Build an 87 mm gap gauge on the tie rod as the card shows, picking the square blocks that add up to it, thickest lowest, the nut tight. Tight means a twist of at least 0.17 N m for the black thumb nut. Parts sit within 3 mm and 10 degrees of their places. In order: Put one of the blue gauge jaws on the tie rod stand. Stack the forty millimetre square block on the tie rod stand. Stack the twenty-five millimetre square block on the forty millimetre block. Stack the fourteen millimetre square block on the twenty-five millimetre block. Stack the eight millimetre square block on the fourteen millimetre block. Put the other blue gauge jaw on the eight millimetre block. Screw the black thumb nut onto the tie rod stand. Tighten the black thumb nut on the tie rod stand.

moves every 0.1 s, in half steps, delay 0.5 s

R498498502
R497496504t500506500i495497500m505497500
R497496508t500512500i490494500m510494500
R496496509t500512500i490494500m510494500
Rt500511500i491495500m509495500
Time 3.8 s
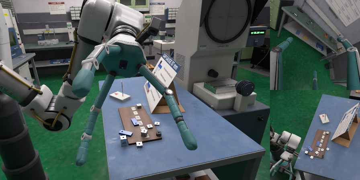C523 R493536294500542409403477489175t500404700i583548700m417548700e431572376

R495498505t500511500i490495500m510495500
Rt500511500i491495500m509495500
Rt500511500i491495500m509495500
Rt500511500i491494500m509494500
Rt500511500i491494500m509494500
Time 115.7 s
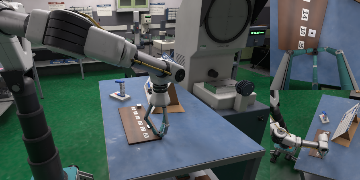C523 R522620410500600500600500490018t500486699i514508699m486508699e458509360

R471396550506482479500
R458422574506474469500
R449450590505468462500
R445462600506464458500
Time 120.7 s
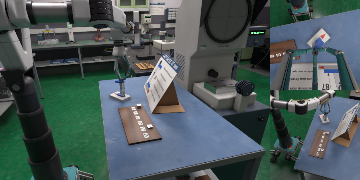C523 R475590512502600500547499588018t500486699i513508699m486508699e465496426

R497500506500636500500m515491494
R497500506500640500500
R499500506500640500500
R499500506500640500500
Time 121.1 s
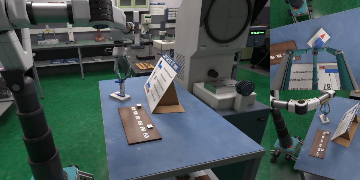C523 R475590511501600500565499576018t500486699i514507699m486509699e465495426

R499500506500642500500
R499500506500642500500
R499500504500642500500
R499498504500640500500
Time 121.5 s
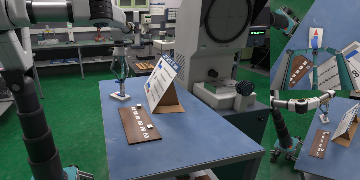C523 R475590512501600499599500517017t500486699i513507699m486509699e464494428

R500498502500642500500
R500500502500642500500t500508497i487494495m515489494
R500500502500642500500
R500498502500640500500
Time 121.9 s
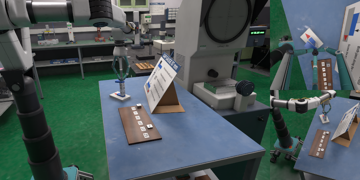C523 R475590512499600499579500439017t500487699i513508699m486510699e464494428

R500498502500640500500
R498498500500642500500
R498498500500642500500
R498498502500642500500e497468506
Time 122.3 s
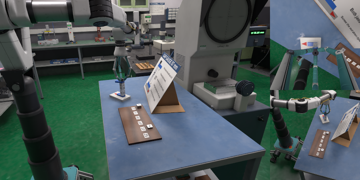C523 R475590512498600500509500400017t500487699i514509699m486510699e464493427

R496498501500642500500
R496498501498642500500
R496498501500640500500i485496496m514488494
R496498501500640500500
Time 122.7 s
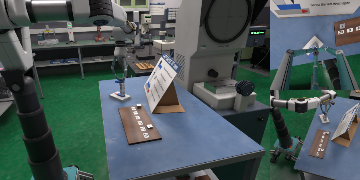C523 R476590512498600501433500425018t500487699i514509699m487510699e465492426

R496498501500642500500
R495498503500642500500
R495498503500642500500e493478517
R495498503500640500500
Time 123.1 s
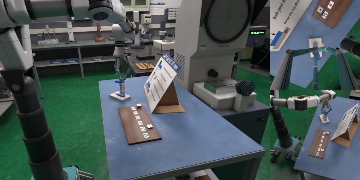C523 R476590512500600502400500498018t500486699i515508699m487510699e464486428

R495498503500634500500
R497498504500596500500
R497498504500552498500
hold
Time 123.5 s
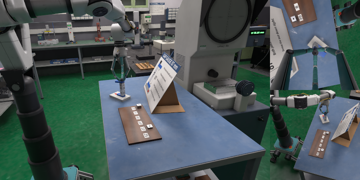C523 R475590511501600501438500579018t500486699i514508699m487509699e463483429

hold
R497498504500500500500
hold
R497498504500500500500t500505499i493499498m507495498
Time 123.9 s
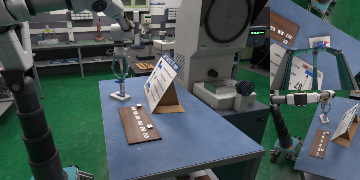C523 R475590511501600500492500600018t500485699i513507699m486508699e462479431

Rt500501500i500500501m501500500
R498498502500502500500t500499500i501501500m499501500
Rt500499500i501501500m499501500
R500498502t500498499i502502499m498501499
R499498504500500502500t500498500i502502500
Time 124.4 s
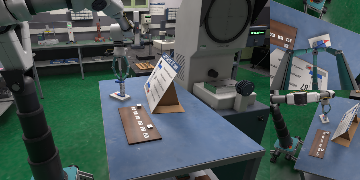C523 R475590511502600501497500600019t500484700i514507699m486508700e462479431

R499496504499474504500t500495500i504502500m497502500
R497496504497430504500i503502500
R498498502498392502500m498501501
R498500502500370500500
R498498502500362500500
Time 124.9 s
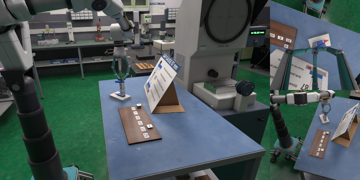C523 R475590512501600501498499600024t500482699i516509699m484509699e462479431

R498498502500358500500
R498498502500358498500
R498498502500358500500
R498498502500358498500
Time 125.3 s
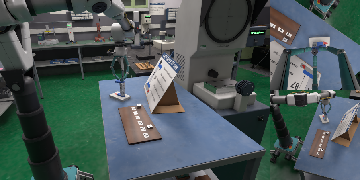C523 R475590512500600500458500591031t500478699i519511699m481511700e463483431

R498498502500358500500
R498498502500360500500e502514500
R498498502500360500500
R498500500500360498500
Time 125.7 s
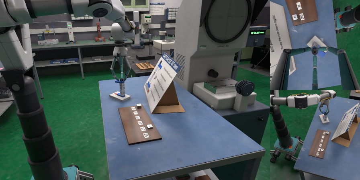C523 R475590512500600500405500532031t500478699i519511699m481511700e464486429

R496500499500358498500
R498498502500358498500
R498498502500358500500
R498498502498358500500
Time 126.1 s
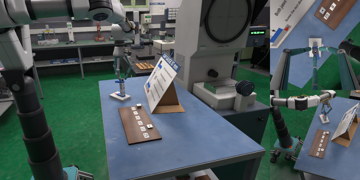C523 R475590512500600500412500452031t500478699i519511699m481511700e464488428

R498498502498358500500
R498498502500358500500
R498498502500358500500
R498498502500360500500
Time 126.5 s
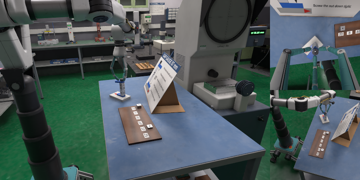C523 R475590512500600500486500401031t500478699i519511699m481511700e464491427

R496498501500360500500
R498500502500358500500
R498498502500358500500
R498498502500358500500
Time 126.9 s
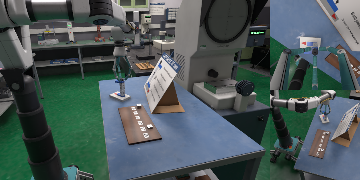C523 R475590512500600500563500423031t500478699i519511699m481511700e465493427

R498498502500360500500
R498498502498358500500t500505500i496498500m505497500
R498498502498358500500
R498498502500382500500t500505500m505497499
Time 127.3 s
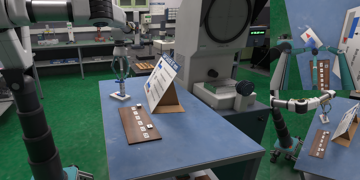C523 R475590512500600500599500483031t500478699i519511699m481511700e465495426

R498498502500428500500t500505500i497498500m505497499
R498498502500492500500t500500499i497498501m501500500e500498500
R497498504500558500500t500500499i497498501e499492504
R497498504500606500500t500502500i499500500m502500500
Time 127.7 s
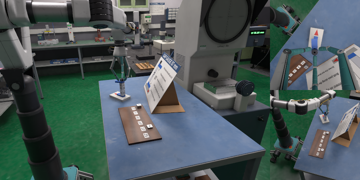C523 R475590512500600500579500561026t500481699i517510699m484509700e465496426

R498498502500630500500t500507499i495498498m507496498
R498498502500638500500t500510497i490495495m512492495
R498500502500640500500t500512496i487493495m514488494
R496498501500642500500i487493495m512488494
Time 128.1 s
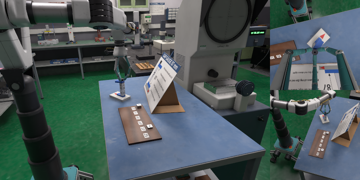C523 R475590512500600500553500585021t500482699i514508700m485508700e465496426

R496498501500642500500m512487494
R495498503500642500500e499490504
R495498503500642500500m511487494
R495498503500642500500
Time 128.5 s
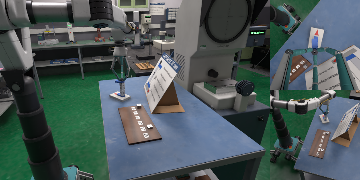C523 R475590512500600500599500517018t500484699i512507699m488509699e465495426

R495498503500642500500
R495498503500640500500
R495496503500640500500
R495496505500640500500m511486495
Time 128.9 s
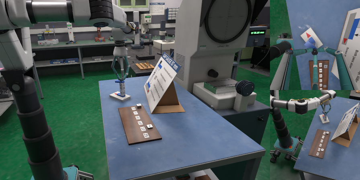C523 R475590512500600500585500448017t500484699i512508699m487509699e465493426

R495498505500642500500e497484508
R495498505500642500500
R495496505500642500500
R497496506500642500500
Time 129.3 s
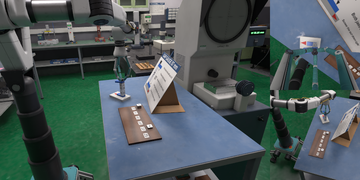C523 R475590511500600500510500400017t500485699i512508699m487509699e464492427

R497496506500642500500i488493495m510485494
R497496506500642500500
R499496506500640498500
R499498506500640498500
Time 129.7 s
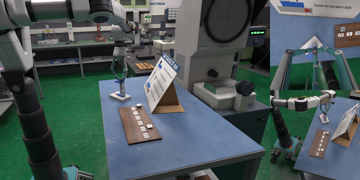C523 R475590511500600500433500425017t500485699i512508699m488509699e464489428

R499496506500642500500
R499496504500642500500
R501496504500642500500
R499496504500642500500
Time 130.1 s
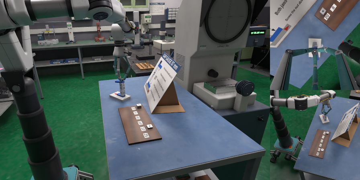C523 R475590511500600500401500488017t500484699i513508699m488508699e464486429

R500496502500642498500
R500496502500616498500
R500496502500572498500
R500496502500534500500
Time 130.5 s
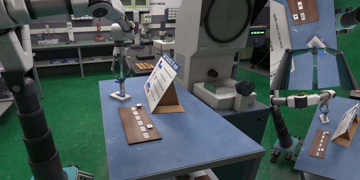C523 R475590512500600500430500572017t500483699i512507699m487507699e463484430

hold
hold
hold
Rt500509497i492496497m508490496
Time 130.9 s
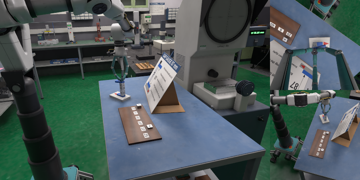C523 R475590512500600500488500599017t500483699i512507699m487507699e462481431

Rt500503499i497499499m502496499
R500496500500502500500t500499500i501500500m499500500
Rt500499500i501501500m499501500
R498498500t500498500i501501500m498501500
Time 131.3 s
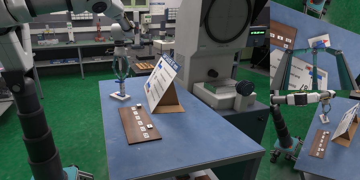C523 R475590512500600500497500600018t500483699i512507699m487507699e462481431

R498500502500492500500t500498500i501501500m498501500
R496500501500454500500t500496500i503501500m496502500
R496500501500410500500t500498500
R496498501500378500500i503501500m497502500
R496498501500364500500i502501500
R498498502500360500500
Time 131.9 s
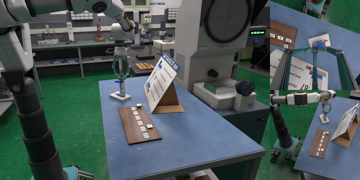C523 R475590512500600500498500600023t500481699i515509699m485508699e462481431

R498498502500358500500i501501500
R498500502500358500500
R498500502500358498500
R498498502500358498500
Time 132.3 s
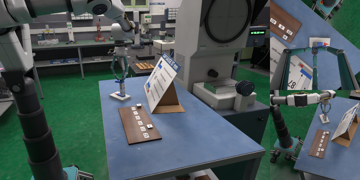C523 R475590512500600500441500581030t500478699i518510699m481511699e463484430

R498498502500358500500
R498498502498360500500
R498498502498360500500e500510498
R495498503500358500500
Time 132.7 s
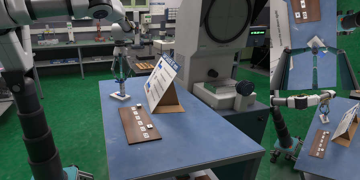C523 R475590512500600500401500512031t500478699i519511699m481511699e464487428

R498498502500358500500
R498500502500358500500
R498498500500360500500
R498498502500358500500
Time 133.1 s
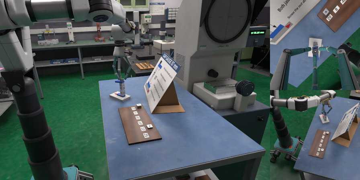C523 R475590512500600500424500435031t500478699i519511699m481511699e464490428

R496498501500358500500
R496498501500358500500
R498498502500358500500
R498498502500358500500e500508498
